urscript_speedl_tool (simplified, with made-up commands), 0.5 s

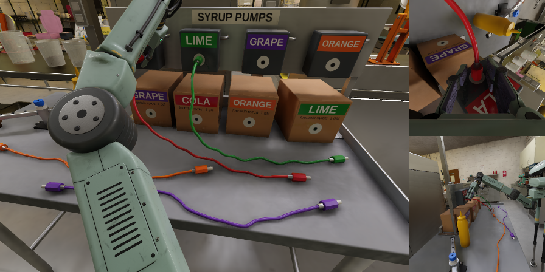R -218 138 650, -53 72 45, -76 -64 12, 40. Camera 429, 0 57 82, 100 0 0

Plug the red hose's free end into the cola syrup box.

speedl(in_tool([0.016, -0.026, -0.092, 0.10, -0.08, 0.09]), a=5)
rq_move(170)
